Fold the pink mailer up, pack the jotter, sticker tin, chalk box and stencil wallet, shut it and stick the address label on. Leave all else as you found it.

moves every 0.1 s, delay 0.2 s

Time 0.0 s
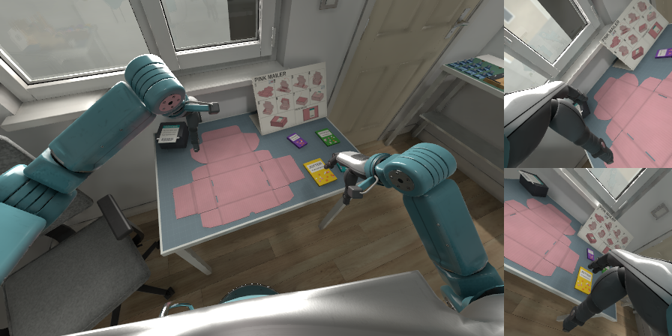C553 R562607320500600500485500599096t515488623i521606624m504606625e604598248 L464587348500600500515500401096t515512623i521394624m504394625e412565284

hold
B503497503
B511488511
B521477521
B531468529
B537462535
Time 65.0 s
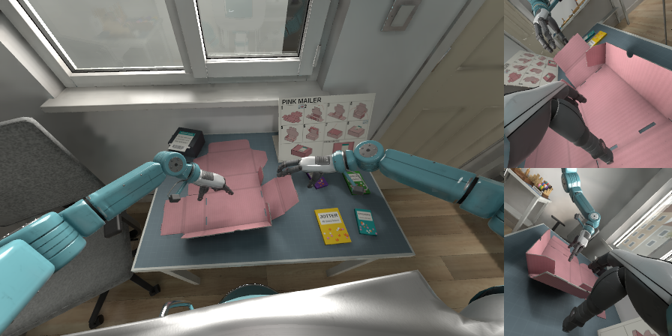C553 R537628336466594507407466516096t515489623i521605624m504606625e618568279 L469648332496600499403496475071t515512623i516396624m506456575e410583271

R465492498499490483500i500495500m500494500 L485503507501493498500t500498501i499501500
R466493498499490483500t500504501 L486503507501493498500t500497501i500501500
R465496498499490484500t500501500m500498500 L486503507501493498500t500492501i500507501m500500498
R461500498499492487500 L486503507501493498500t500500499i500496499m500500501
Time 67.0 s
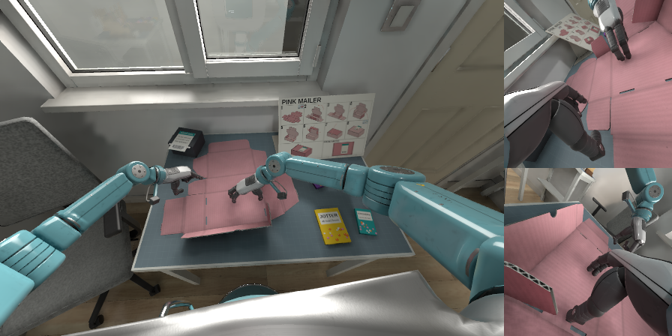C553 R498658334500600502400500494084t515498624i520598625m504596624e575581299 L440656347509599508427512432043t516485609i515398625m506456574e404585264

Ri501497501 L504518503t500499498i499503499m500500501
Ri501496501 L503515500t500503499i500502496m500500501
Rm501499503 Li500509492
Ri501497500 Li501513487
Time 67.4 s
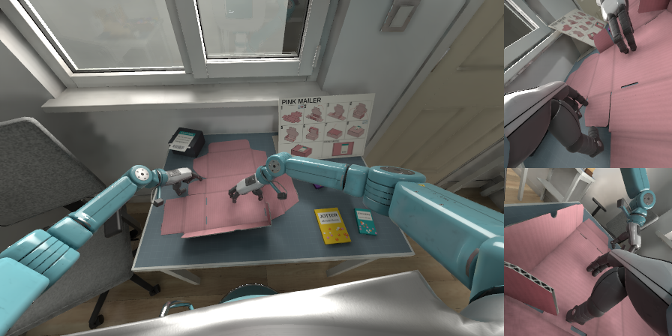C553 R498658334500600502400500495083t515498624i521596626m503596625e575582300 L441660349510599511430515431036t516482607i514405625m506457575e408588266

Rm502500503 Li502518485
Lt500495500i502518498m500500499
Lt501488498i502517502m500500497
Ri500501500 Lt501483496i502517501
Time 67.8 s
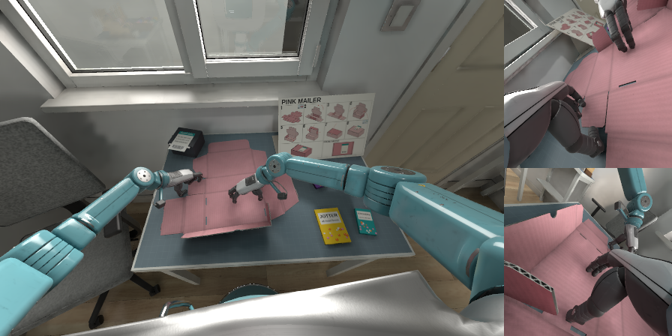C553 R498657334499600502400499495082t515498624i522594626m504596625e575582299 L441662348509599510430513430027t516481606i516421611m506456574e409588265

Ri499502500 L498501499t501487496m500500497
L496498497t501493498i502512497m500500497
L497493499t500509503i500497495m500500503
L499491500t499514504i499489496m500500502
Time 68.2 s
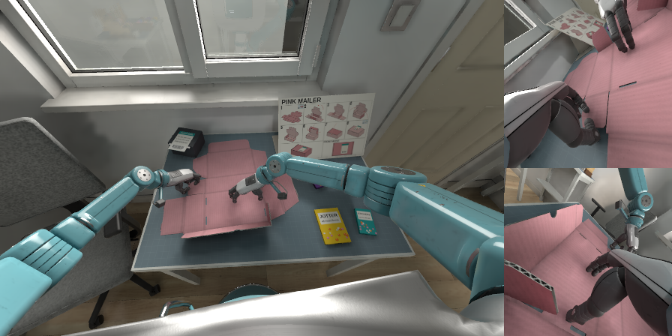C553 R498657334499600502400499495083t515498624i521595626m504596625e576582299 L441661348509599509429513430004t517466603i517437612m506456570e408587265

L500494501t499516503i499487497m500500504
Lt499510501i499491499
hold
hold
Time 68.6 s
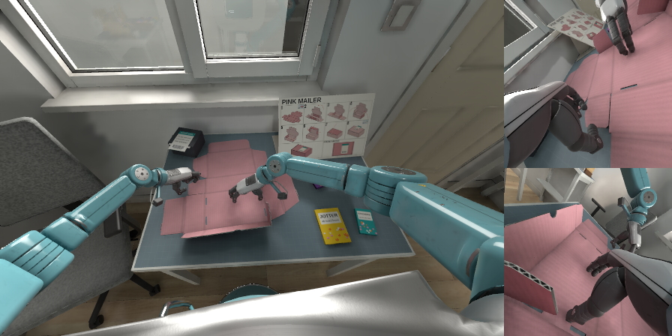C553 R498657334499600502400499495083t515498624i521596626m504596625e576582299 L440658348508599509429512430025t516481606i517425608m506457574e406586264

L500506501
L500512501
L501513501
L501509501
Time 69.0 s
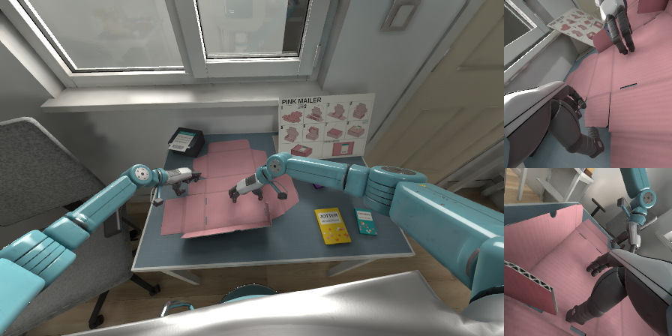C553 R498657334499600502400499495083t515498624i521596626m504596625e576582299 L440660348508599509429512430028t516483606i516424608m506456574e407587265

hold
hold
Rm501500502 L503503501
L506503501
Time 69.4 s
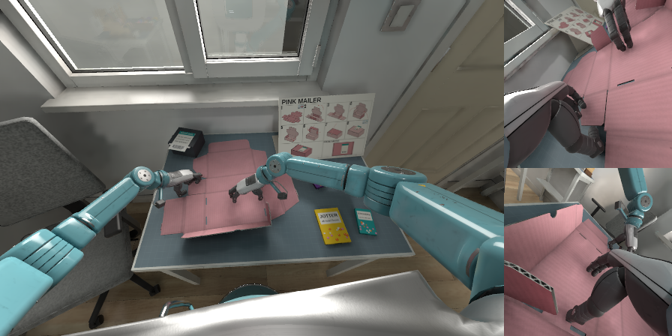C553 R498657334499600502400499495083t515498624i521596626m504596625e575582299 L441662348508599509429512430027t516482606i516424608m506456574e409588266

L507503501
L505503501501500498500
L505502500504501494500
L504500499509501490500t501499500
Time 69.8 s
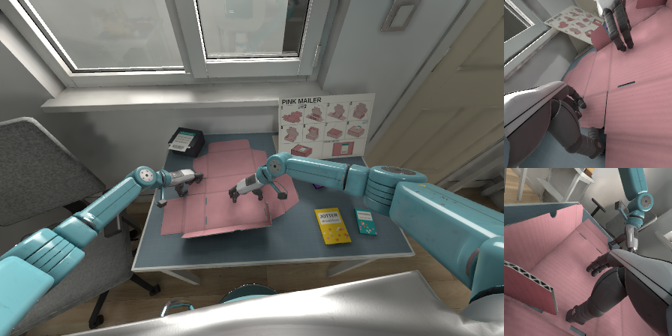C553 R498657334499600502400499495083t515498624i521596626m504596625e576582299 L442662349509599509430513430028t515483607i516424608m506456574e409588266

Rm501501501 L503499499512500487500
L503499499513500486500
L503498499513500486500t503498500
L504498499513500487500t503498499
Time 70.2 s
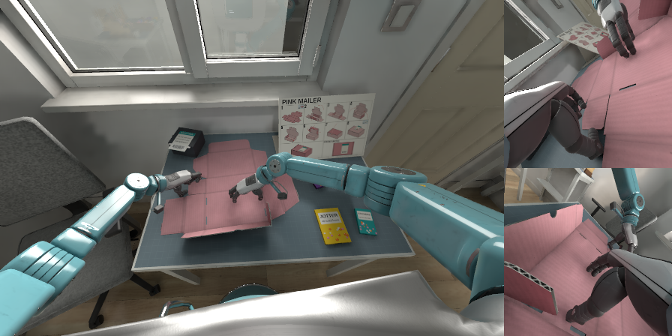C553 R499657334499600502400499495083t515498624i521596626m504596625e576582299 L442660349524594524433533434029t514484607i516424608m506456574e410593260

L504499499512500487500t503497499
Rm501500502 L505499499511500488500
L506499499509500490500t503497499
L507499500507500492500
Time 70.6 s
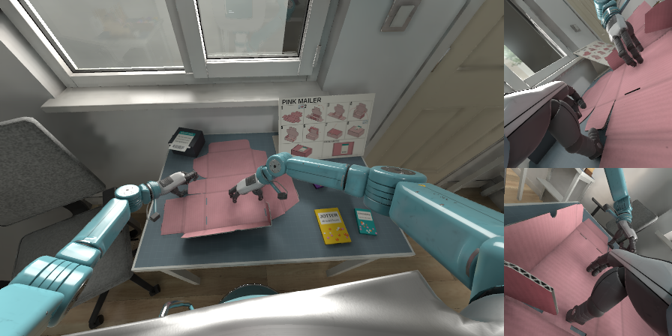C553 R499657334500600502400500495083t515498624i521596626m504596625e576582299 L442657349537585538440553441029t515484607i516424608m506456574e414596257

L508498500504500494500t504497499
L509495501
Rm501501503 L510491502
Ri500501499 L511489502t505498499
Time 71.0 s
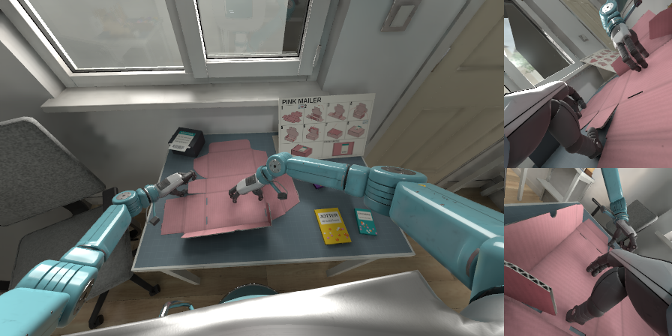C553 R499657334499600502400500495082t515498624i521595626m504595625e576582299 L443655348543580543443560444027t514482606i516424608m506456574e415597256

L514487502t505499499
Rm500504502 L517486502e495501493
L520487502t505501500e496500495
Rm500505502 L522490502500501499500e499501496
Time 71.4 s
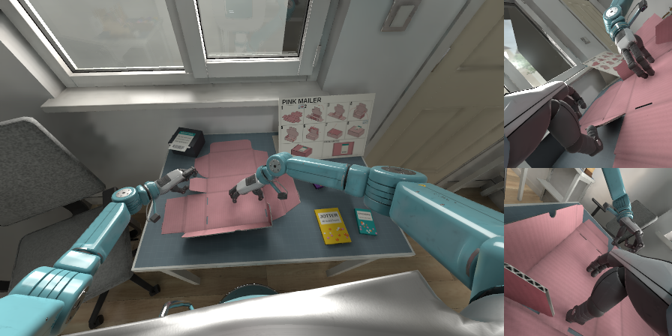C553 R499657334500600502400500495082t515498624i521596625m505593625e576582299 L446648349543579543444561444024t516479605i516424608m506456574e412598253

L524493503t504503501
Rm500505502 L527496503t504504502
Rm500506502 L528502506498500501500t503506502
L527507508496500504500t501506502
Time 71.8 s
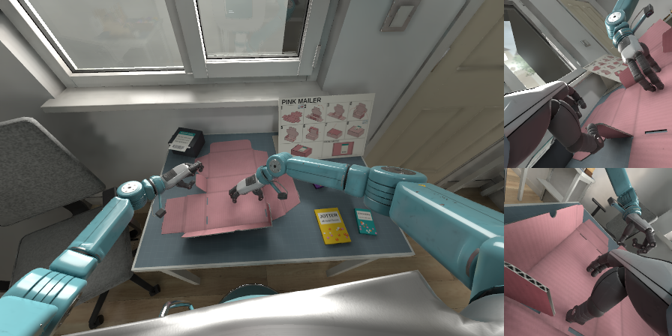C553 R499657334499600502400500495082t515498624i521596625m504594625e576582299 L454643350544579543443561445023t519478605i516424608m506456574e412598252

Rm500506502 L525507509493500507500t500503501
Rm500506502 L523512507490500510500t498502501
Rm499507502 L521516506490500510500t498501500
L519519505491500510500t498500500
